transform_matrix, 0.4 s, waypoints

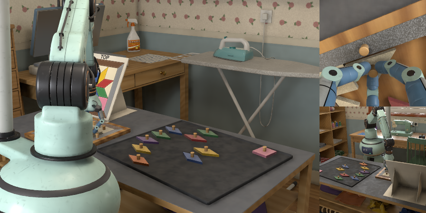R 385 408 819, 0 0 -100, -65 76 0, 8, tips 0 -12 146, 11 6 146, -10 6 145. Base. Camera -623 -858 1413, 71 63 -30, 66 -75 -2
matrix: -0.764 -0.646 -0.002 0.385 -0.646 0.764 -0.001 0.408 0.003 0.001 -1.000 0.819; gripper: 0.008; thumb: 0.000 -0.012 0.146; index: 0.011 0.006 0.146; middle: -0.010 0.006 0.145
base: 0.000 0.000 0.000

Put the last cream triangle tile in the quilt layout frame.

matrix: -0.764 -0.645 -0.002 0.386 -0.645 0.764 -0.001 0.406 0.002 0.001 -1.000 0.812; gripper: 0.000; thumb: 0.000 -0.007 0.143; index: 0.005 0.001 0.143; middle: -0.004 0.002 0.142
